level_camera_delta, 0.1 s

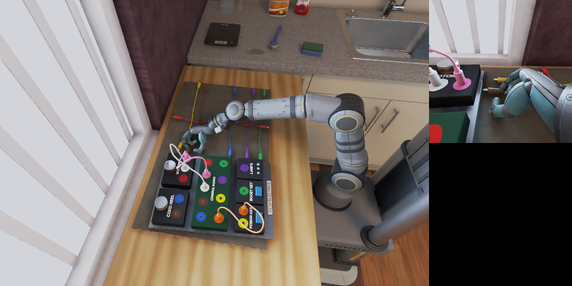R -89 715 520, -35 74 -57, -86 0 52, 11, tips 14 22 91, 14 56 92, 5 37 63. Base. Camera 1623, 0 79 61, 100 1 0

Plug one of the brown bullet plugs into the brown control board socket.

R500502498500500500499t500501499i500500499m499499499 B500500500
